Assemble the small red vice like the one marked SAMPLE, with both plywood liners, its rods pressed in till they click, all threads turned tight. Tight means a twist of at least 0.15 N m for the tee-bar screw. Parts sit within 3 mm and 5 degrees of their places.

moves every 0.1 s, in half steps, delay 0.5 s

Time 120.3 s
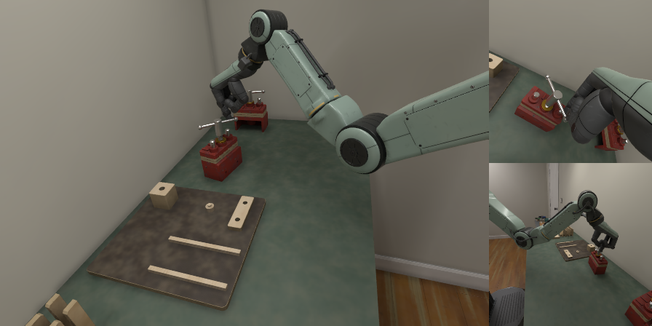C533 R482578434499600500415499552000t527553596i523559649m508552590r487548580e553571367

R434500526
R452500551i499501500
R474502566
R504500569
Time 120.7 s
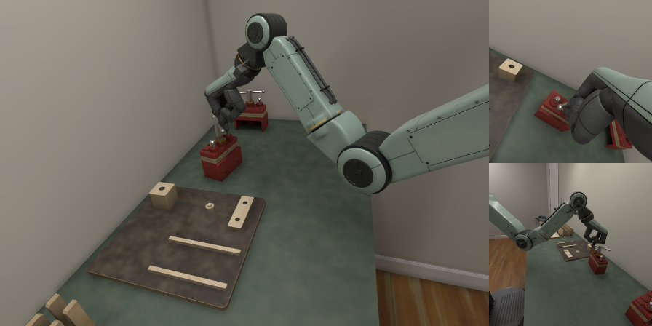C533 R477578420500600500415500552000t527553596i523557649m508552590r487548580e551575359

R529500566
R551500551
R566502529
R571502498
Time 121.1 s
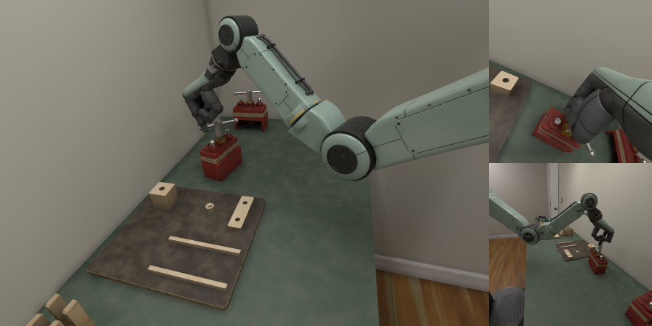C533 R464578423501600499415501552000t527553596i523558649m508552590r487548580e543566362

R564500472i499502501
R548502449
R528502435i500501500
R496502431
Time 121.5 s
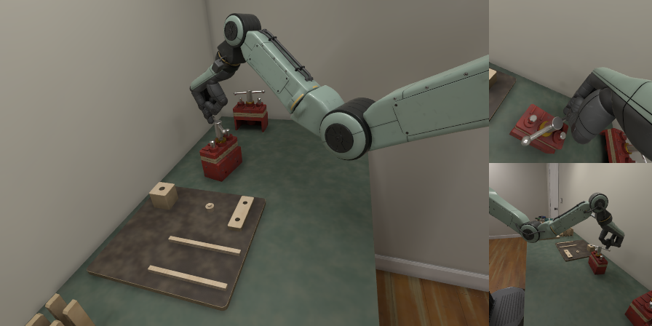C533 R468579438500600499415501552000t527553596i523557649m508552590r487548580e546562369

R470502436
R447502451i500497499
R433502473
R429502502
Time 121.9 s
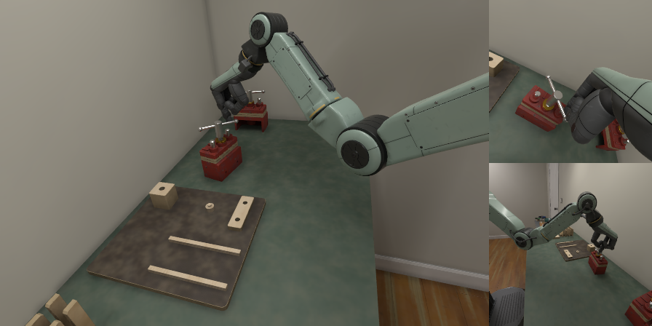C533 R482579433499600500415499552000t527553596i523560650m508552590r487548580e554571366

R436502528i500499500
R455502551i500499500
R475500564i500499500
R505500571i500502501
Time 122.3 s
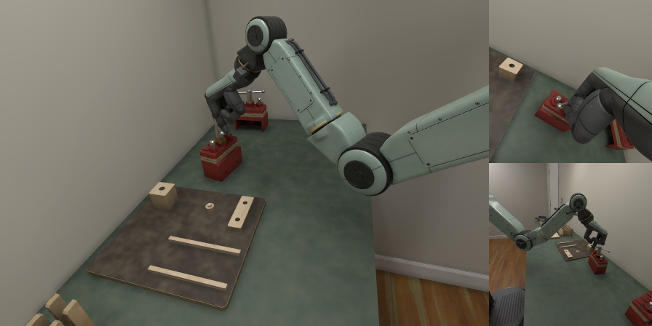C533 R477579420500600500415500552000t527553596i523558649m508552590r487548580e551575359

R531500567
R553500549
R567500527i499501500
R571502498
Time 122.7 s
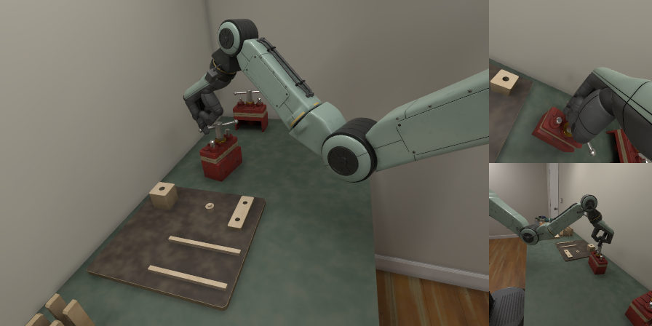C533 R463580425501600499415501552000t527553596i523556648m508552590r487548580e544567362

R564502472
R545502449i499501500
R525502433i499502501
R496502428
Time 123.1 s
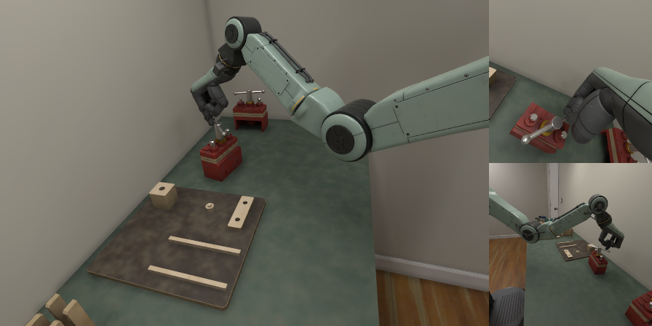C533 R467580437500600499415501552000t527553596i523557649m508552590r487548580e546563369

R471502434i500501500
R446502452
R431504474i500501500
R429502502i499500500
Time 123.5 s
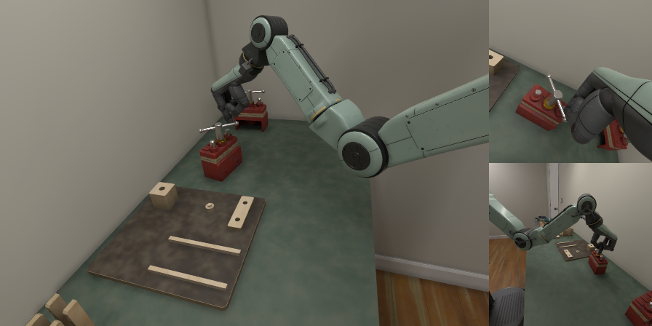C533 R482580433499600500415499552000t527553596i523558649m508552590r487548580e554572365

R437500529i499504501
R456500552i499504501
R477502566i499503501
R505500571i500497499
